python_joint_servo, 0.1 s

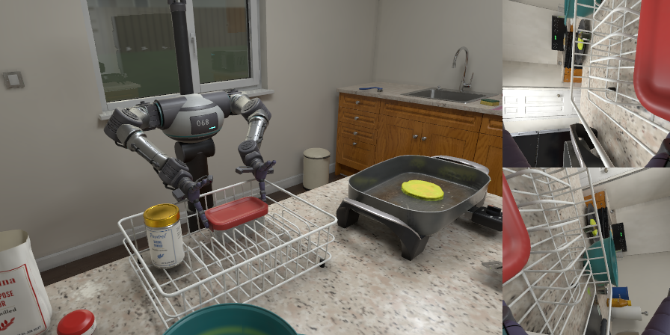R joints 103 36 46 74 -8 26 -41, 574 -233 142, 96 6 -26, 27 -15 95, 83, tips 0 -73 78, 8 73 79, -8 73 80. L joints 94 -7 54 47 20 30 -67, 574 -50 143, 93 -27 -26, -27 2 -96, 83, tips 0 74 77, 8 -73 80, -8 -73 80. Torso joints 389. Camera 1235 -535 525, -78 51 -37, 56 83 -4
right.servo_j([1.801, 0.634, 0.803, 1.284, -0.132, 0.452, -0.712])
right.gripper.move(0.083)
right.move_thumb(0.000, -0.073, 0.078)
right.move_index(0.008, 0.073, 0.079)
right.move_middle(-0.008, 0.073, 0.080)
left.servo_j([1.641, -0.126, 0.940, 0.820, 0.350, 0.519, -1.165])
left.gripper.move(0.083)
left.move_thumb(0.000, 0.074, 0.077)
left.move_index(0.008, -0.073, 0.080)
left.move_middle(-0.008, -0.073, 0.080)
torso.move(0.389)

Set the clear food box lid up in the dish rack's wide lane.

right.servo_j([1.797, 0.632, 0.809, 1.284, -0.129, 0.456, -0.706])
right.move_thumb(0.000, -0.073, 0.079)
left.servo_j([1.635, -0.131, 0.944, 0.811, 0.349, 0.518, -1.159])
left.move_thumb(0.000, 0.075, 0.075)
left.move_index(0.008, -0.073, 0.079)
left.move_middle(-0.008, -0.073, 0.079)
